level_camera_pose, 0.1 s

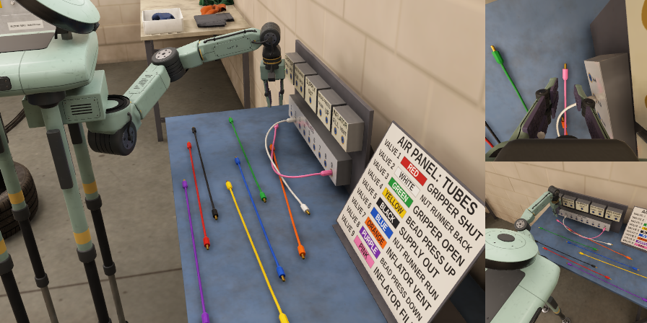R 92 682 1670, 6 99 10, 99 -5 -12, 28. Base. Camera 800, -2 49 87, 100 4 0
R523670668506599510599495488028 B500500500

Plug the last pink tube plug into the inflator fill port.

R523675669506599510600494493028
